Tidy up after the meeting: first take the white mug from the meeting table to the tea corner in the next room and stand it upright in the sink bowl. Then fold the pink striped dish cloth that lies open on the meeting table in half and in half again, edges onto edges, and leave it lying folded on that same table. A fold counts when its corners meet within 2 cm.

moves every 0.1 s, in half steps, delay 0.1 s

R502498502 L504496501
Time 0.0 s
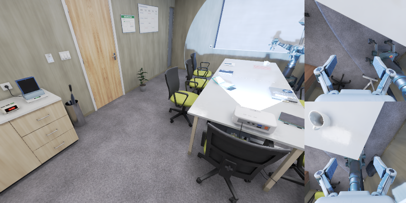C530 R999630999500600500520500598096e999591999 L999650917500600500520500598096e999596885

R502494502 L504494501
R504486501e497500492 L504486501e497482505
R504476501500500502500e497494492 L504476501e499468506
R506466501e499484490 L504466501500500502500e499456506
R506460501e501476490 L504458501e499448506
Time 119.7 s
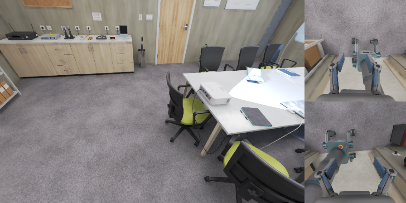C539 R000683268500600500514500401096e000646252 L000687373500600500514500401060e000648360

B558499501
B556499501
B553500501
B550500500
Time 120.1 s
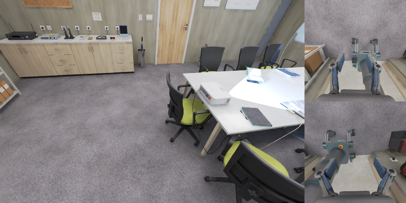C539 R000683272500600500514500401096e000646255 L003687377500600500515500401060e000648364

B547500500
B545500501
B542500501
B538500501
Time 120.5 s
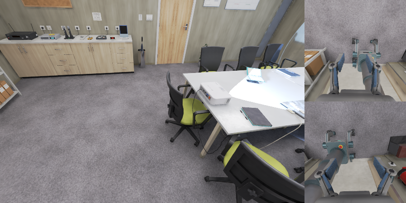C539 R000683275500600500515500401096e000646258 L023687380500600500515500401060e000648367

B535500500
B532500500
B528500500
B524500501
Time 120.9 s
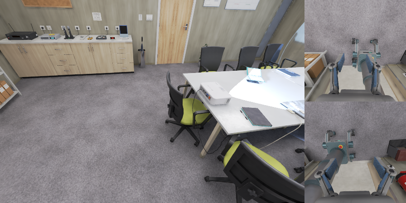C539 R006683277500600500515500401096e000646260 L037687382500600500515500401060e000648369

B521500501
B518500500
B514500500
B510500500
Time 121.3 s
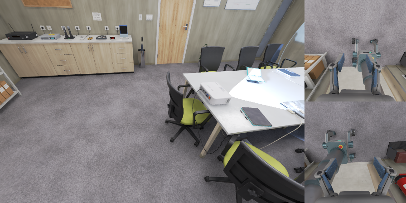C539 R015683278500600500515500401096e000646262 L046687383500600500515500401060e000648371

B506500500
hold
B504500502
B509500506
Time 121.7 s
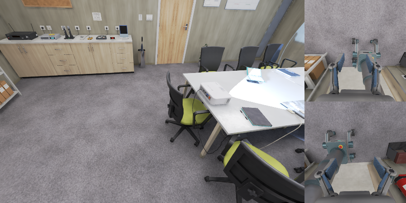C539 R017683279500600500515500401096e000646262 L048687384500600500515500401060e000648371

B517500511
B525500516
B532500520
B538501524
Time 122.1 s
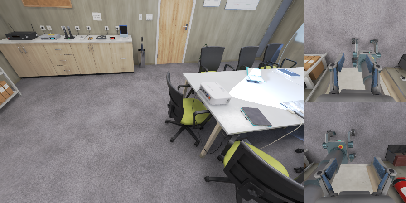C539 R027683282500600500519500402096e000646263 L053687388501600500519500402060e000648373

B545501529
B551502533
B556502536
B560502538
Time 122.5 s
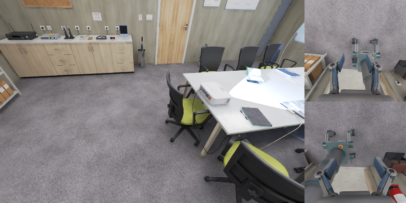C539 R046683291500600500526500403096e000646266 L065687399501600501526500404060e000648378

B564502541
B567503543
B570503545
B572503546
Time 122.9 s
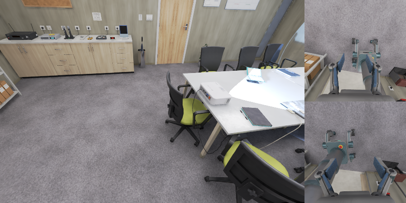C539 R081683311500600500539500408096e007646275 L084687420500600501539500408060e009648387

B573503547
B574503547
B572503546
B571503545
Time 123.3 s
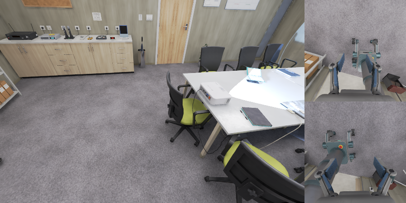C539 R112683336500600500552500414096e044646289 L101687444500600500552500414060e031648401

B569503544
B566503543
B562502540
B557502537
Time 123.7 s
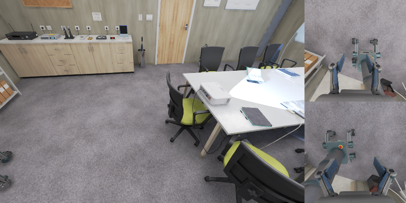C539 R138684363500600500562500422096e077646308 L113687469500600500563500422060e049648417

B552502534
B547502530
B541501526
B535500522
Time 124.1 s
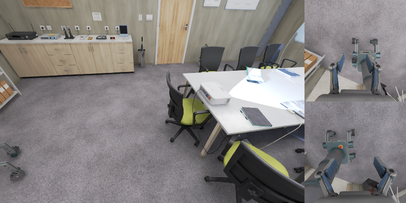C539 R155683385500600500570500428096e101646325 L119687488500600500570500428060e062648431

B528500518
B520500513
B513500509
hold
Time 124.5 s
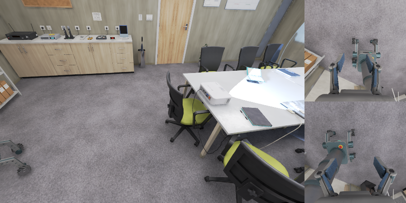C539 R163684397500600500573500432096e113646335 L122687498500600500573500432060e068648439

B503500501
B504500499
B509501499
B513501500
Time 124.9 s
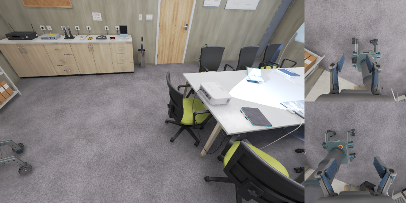C539 R164683398500600500573500432096e115646337 L123687499500600501573500432060e069648440

B518501500
B522500500
B526501500
B530501500
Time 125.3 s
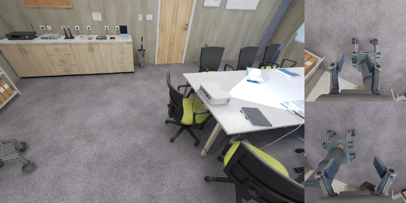C539 R169683403500600500573500432096e120646343 L127687504500600501573500432060e074648446

B534501500
B538501500
B541501500
B544502500
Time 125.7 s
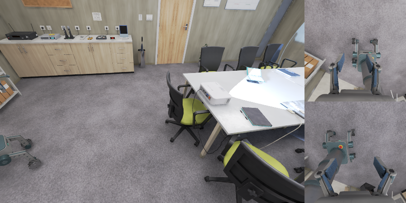C539 R178683414500600500573500432096e129646354 L137687515500600501573500432060e084648457

B547502500
B551502500
B554501500
B557502501
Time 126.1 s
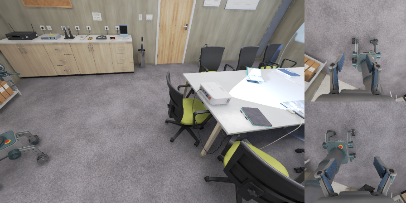C539 R193683431500600500573500432096e142646369 L152687533500600501573500432060e097648472

B560502501
B563502500
B565502500
B566502500
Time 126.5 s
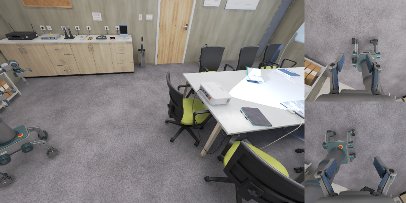C539 R210683451500600500573500432096e159646388 L169687552500600501574500432060e114648491

B568502500
B570502500
B573503500
B574503500
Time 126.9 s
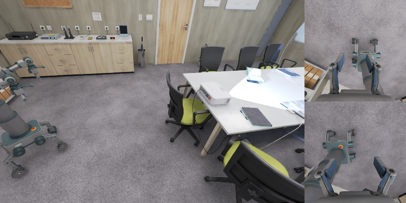C539 R230683474500600500573500432096e178646410 L188687575500600501574500432060e133648514

B574502500
B575502500
B576502500
B577503500
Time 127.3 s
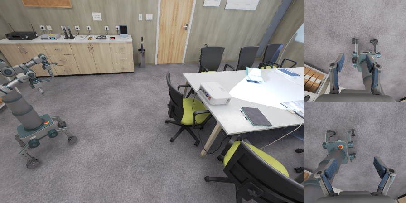C539 R251683498500600500573500432096e199646435 L209687599500600501574500432060e154648538

B577503500
B577503500
B576502500
B576502500
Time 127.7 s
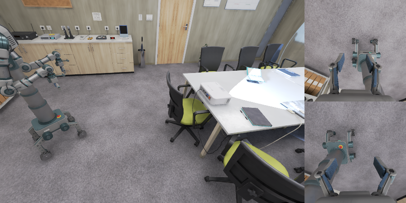C539 R273683524500600500573500432096e221646460 L231687625500600500574500432060e175648563

B576502500
B575503501
B574503501
B572502500
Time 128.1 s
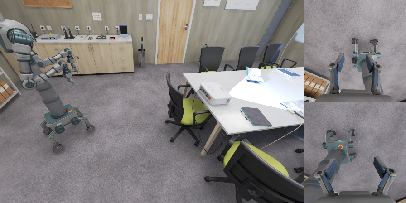C539 R294683548500600500573500432096e242646485 L252687649500600500574500432060e197648588

B570502500
B569502500
B567502500
B565502500
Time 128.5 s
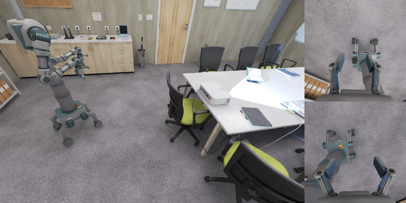C539 R313683571500600500573500432096e262646508 L272687672500600500574500432060e217648611

B562502500
B560502500
B557502500
B554502500
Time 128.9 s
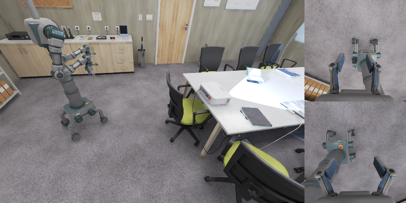C539 R331683591500600500573500432096e280646528 L289687692500600500574500432060e234648631

B551502500
B548502500
B545501500
B541501500
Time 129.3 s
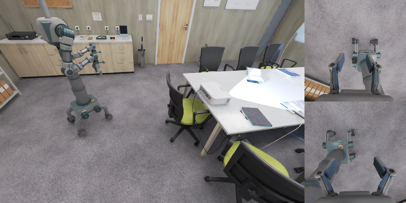C539 R345683608500600500573500432096e294646545 L303687709500600500574500432060e249648648

B538501500
B534501500
B530501500
B526501500
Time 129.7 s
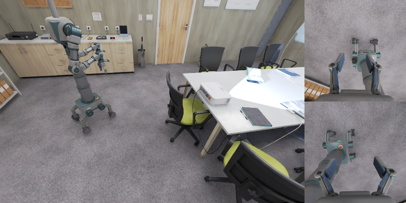C539 R355683620500600500573500432096e305646558 L314687721500600500574500432060e260648661

B523501500
B518501500
B514501500
B510500500
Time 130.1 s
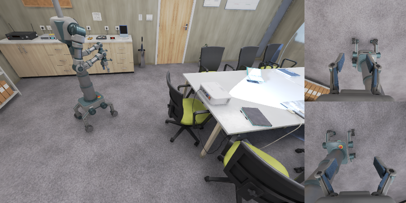C539 R361683627500600500573500432096e312646565 L320687728500600500574500432060e266648668

B506500500
hold
B503500500
B506500500
